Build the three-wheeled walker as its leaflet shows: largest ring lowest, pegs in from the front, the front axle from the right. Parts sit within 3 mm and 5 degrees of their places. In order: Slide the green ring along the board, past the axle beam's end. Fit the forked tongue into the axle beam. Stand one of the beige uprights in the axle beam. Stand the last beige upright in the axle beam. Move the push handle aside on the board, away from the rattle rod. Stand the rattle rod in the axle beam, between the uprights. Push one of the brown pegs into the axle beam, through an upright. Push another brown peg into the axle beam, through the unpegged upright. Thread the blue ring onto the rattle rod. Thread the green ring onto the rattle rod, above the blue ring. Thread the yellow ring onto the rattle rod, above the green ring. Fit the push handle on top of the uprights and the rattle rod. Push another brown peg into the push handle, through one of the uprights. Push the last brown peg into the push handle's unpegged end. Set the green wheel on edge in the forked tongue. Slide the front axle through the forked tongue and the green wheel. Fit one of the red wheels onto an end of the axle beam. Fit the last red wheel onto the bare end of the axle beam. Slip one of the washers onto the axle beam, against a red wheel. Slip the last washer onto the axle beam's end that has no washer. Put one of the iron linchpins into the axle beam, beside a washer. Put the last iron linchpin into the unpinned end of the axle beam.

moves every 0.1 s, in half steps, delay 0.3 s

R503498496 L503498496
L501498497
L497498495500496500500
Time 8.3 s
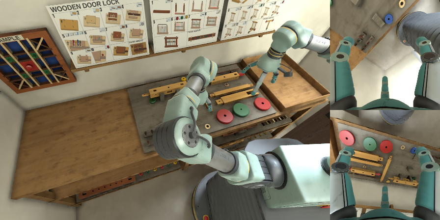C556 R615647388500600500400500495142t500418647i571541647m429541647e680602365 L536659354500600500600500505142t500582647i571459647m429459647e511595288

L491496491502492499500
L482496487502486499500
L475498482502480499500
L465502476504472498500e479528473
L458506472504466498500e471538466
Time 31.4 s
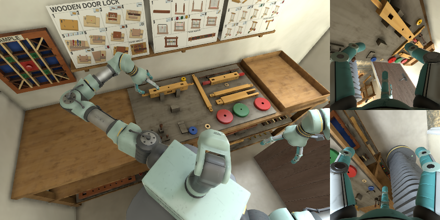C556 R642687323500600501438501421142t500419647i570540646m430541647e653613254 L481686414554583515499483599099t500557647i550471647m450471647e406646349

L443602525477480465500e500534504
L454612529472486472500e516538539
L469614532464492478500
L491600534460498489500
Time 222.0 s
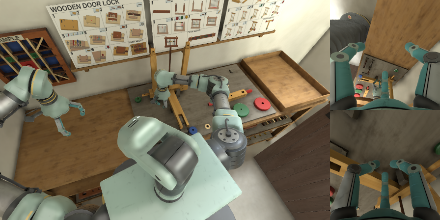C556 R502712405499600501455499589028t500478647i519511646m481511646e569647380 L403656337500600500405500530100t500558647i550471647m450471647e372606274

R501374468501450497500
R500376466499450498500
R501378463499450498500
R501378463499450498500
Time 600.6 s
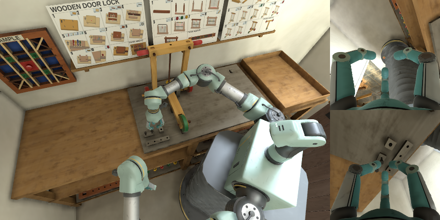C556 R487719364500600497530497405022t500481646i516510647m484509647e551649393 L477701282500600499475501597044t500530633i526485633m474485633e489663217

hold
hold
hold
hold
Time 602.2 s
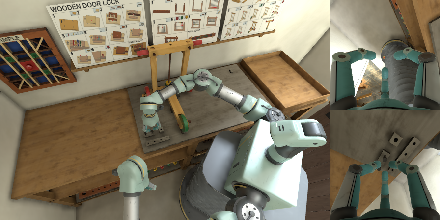C556 R485720364500600500531500405022t500481646i516510647m484509647e550649391 L478701282500600499475501597044t500530633i526485633m474485633e489663217

R505546502
R504536500
R503520501
hold
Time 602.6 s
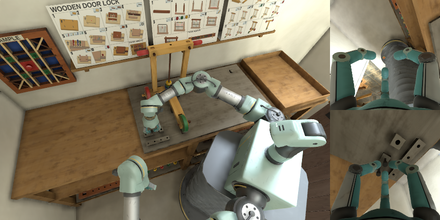C556 R485728364500600500531500405022t500481646i516510647m484509647e549654392 L478701282500600499475501597044t500530633i526485633m474485633e489663217

hold
Rt500503500i497498500m503498500
Rt500504500i496497500m504498500
Rt500504500i495497500m504497500
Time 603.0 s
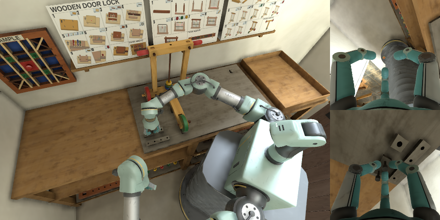C556 R485731364500600500531500405022t500481646i516510647m484509647e549656392 L478701282500600499475501597044t500530633i526485633m474485633e489663217

Rt500504500i495497500m505497500
Rt500504500i495497500m505497500
Rt500501500i498499499m502499499
Rt500504498i493496496m506497496
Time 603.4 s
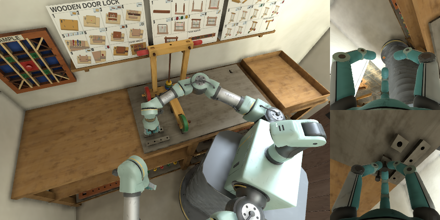C556 R485731364500600500531500405012t500485647i512507647m488507647e549656392 L478701282500600499475501597044t500530633i526485633m474485633e489663217

Rt500508496i488493493m511494493
Rt500511494i486492491m514492491
hold
hold
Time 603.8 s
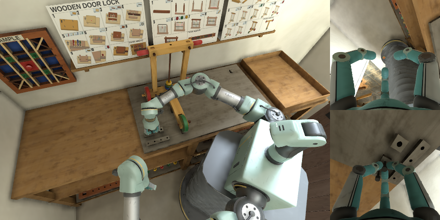C556 R485731364500600500531500405010t500486647i510506647m489506646e549656392 L478701282500600499475501597044t500530633i526485633m474485633e489663217

Rt500509495
hold
hold
hold
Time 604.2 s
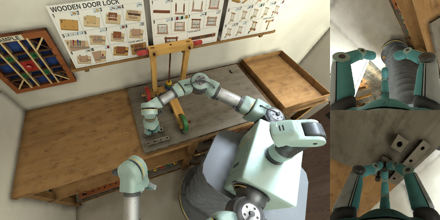C556 R485731364500600500531500405009t500487646i510506646m489506646e549656392 L478701282500600499475501597044t500530633i526485633m474485633e489663217

R504486500
R504474500
R503458501
R506450503
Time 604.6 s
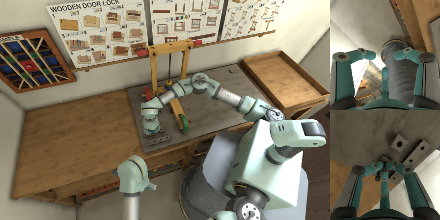C556 R485731364500600500531500405009t500486646i510506646m489506646e549656392 L478701282500600499475501597044t500530633i526485633m474485633e489663217

R517444516498498501500
R536442531499496503500
R560438554497492504500
R581438572497490506500
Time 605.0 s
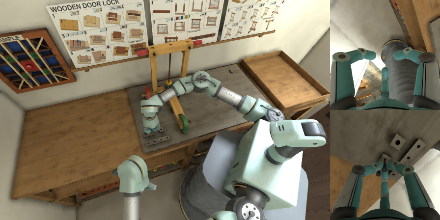C556 R486724364500600500531500405009t500486646i510506646m489506646e550651392 L478701282500600499475501597044t500530633i526485633m474485633e489663217

R595438586495488507500
R602442591495486507500
R605448592497486506500
R605452592497486506500t500510495i488492492m512493493
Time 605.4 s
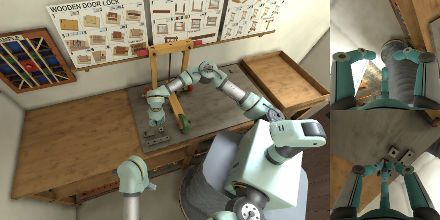C556 R496715374497600499536500407009t500486646i510506646m489506646e562644405 L478701282500600499475501597044t500530633i526485633m474485633e489663217

R605458592498486505500
R606462593498484505500
R608468597498484505500
R608472597498484505500
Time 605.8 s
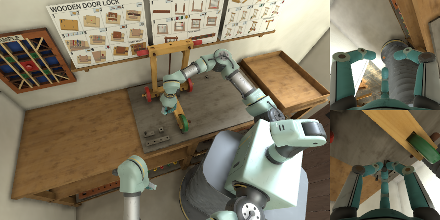C556 R512707389493600496543500410009t500486646i510505646m489506646e581640420 L478701282500600499475501597044t500530633i526485633m474485633e489663216

R607478600498484505500
R605482601498484505500
R603488602500484504500e624512529
R602494602500484504500e620516522
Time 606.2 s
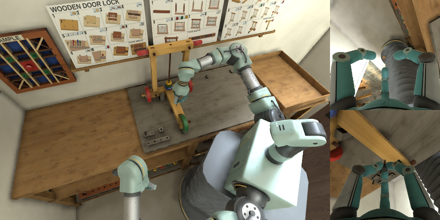C556 R529703405490599494551500414009t500486646i510505646m489506646e602639430 L478701282500600499475501597044t500530633i526485633m474485633e489664216

R599500606503484505500
R594506609503484505500
R588514614502484504500
R576520618504482503500
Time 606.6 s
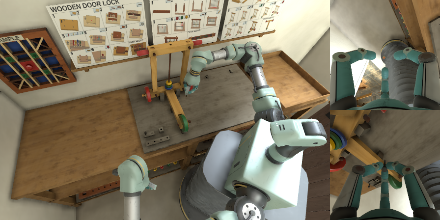C556 R545702421487599493558502419009t500486646i510505646m489506646e623642434 L478701282500600499475501597044t500530633i526485633m474485633e489663217

R555530622505480502500
R533534623507480501500
R507536612508482498500
R488532592508484498500
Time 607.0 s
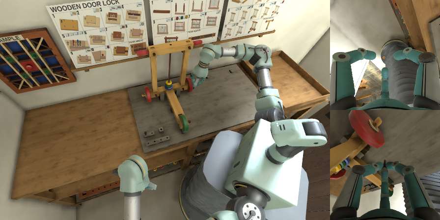C556 R557705440485599493566505425009t500486646i510505646m489506646e636647435 L478701282500600499475501597044t500530633i526485633m474485633e489664217

R483520559
R488510529
hold
hold
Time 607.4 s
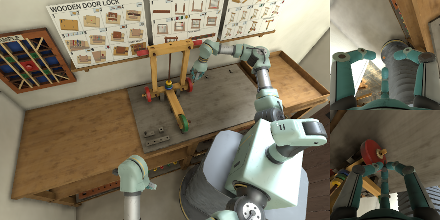C556 R557710456487599495573506432009t500486646i510505646m489506646e632649436 L478701283500600499475501597044t500530633i526485633m474485633e489663217

hold
hold
hold
hold
